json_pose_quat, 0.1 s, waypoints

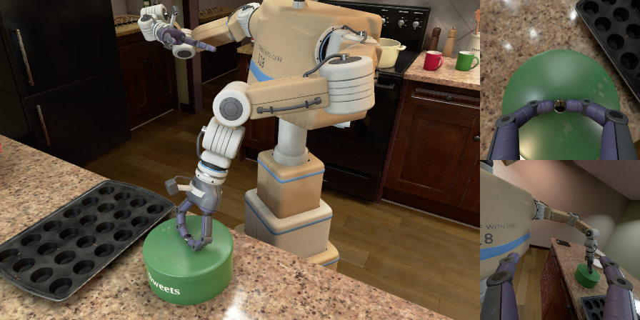R 320 -80 361, -30 95 -7, 91 30 30, 126, tips 0 -74 146, 0 74 147. L 518 417 83, 40 7 -91, 16 -99 0, 13, tips 0 15 129, 0 -14 130. Camera 670 1000 616, -37 -79 -49, -91 42 0
{"right": {"position": [0.320, -0.080, 0.361], "rotation": [0.482, -0.341, -0.647, -0.482], "gripper": 0.126, "thumb": [0.000, -0.074, 0.146], "index": [0.000, 0.074, 0.147]}, "left": {"position": [0.518, 0.417, 0.083], "rotation": [0.019, -0.975, -0.079, -0.206], "gripper": 0.013, "thumb": [0.000, 0.015, 0.129], "index": [0.000, -0.014, 0.130]}}

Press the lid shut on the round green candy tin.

{"left": {"position": [0.518, 0.417, 0.080], "rotation": [0.019, -0.975, -0.078, -0.206], "gripper": 0.000, "thumb": [0.000, 0.002, 0.122], "index": [0.000, 0.006, 0.118]}}
